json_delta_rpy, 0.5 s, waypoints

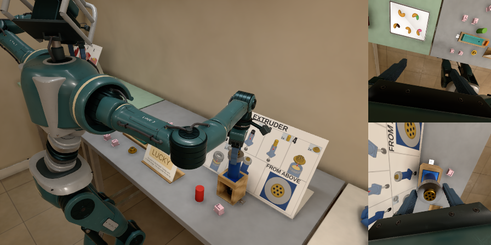R 383 -489 990, -1 1 -100, -91 -41 1, 65. L 252 382 1181, 0 0 -100, 0 -100 0, 110. Base. Camera -285 -893 1546, 62 62 -49, 71 -70 1

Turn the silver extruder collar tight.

{"right": {"position": {"x": -0.1, "y": -0.2, "z": 0.2}, "rotation": {"roll": -0.4, "pitch": 0.2, "yaw": -18.6}, "grip": 0.41}, "left": {"position": {"x": 0.2, "y": 0.0, "z": 0.0}}}
